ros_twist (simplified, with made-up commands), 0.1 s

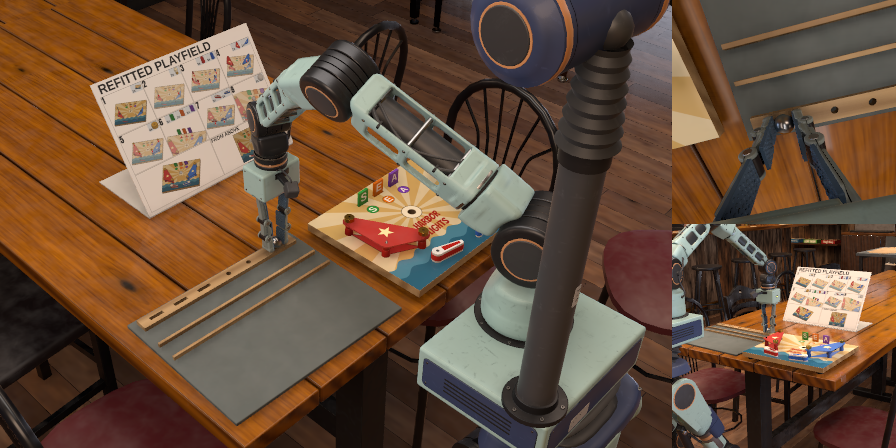R 609 -14 42, 0 0 -100, 0 100 0, 25. Base. Camera -446 907 1154, 55 -57 -61, -72 -69 0

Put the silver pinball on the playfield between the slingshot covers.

twist: {linear: {x: -0.007, y: -0.013, z: 0.129}, angular: {x: 0.00, y: 0.00, z: 0.00}}
gripper: {position: 0.020}
cmd_vel: {linear: {x: 0.000, y: 0.000}, angular: {z: 0.00}}
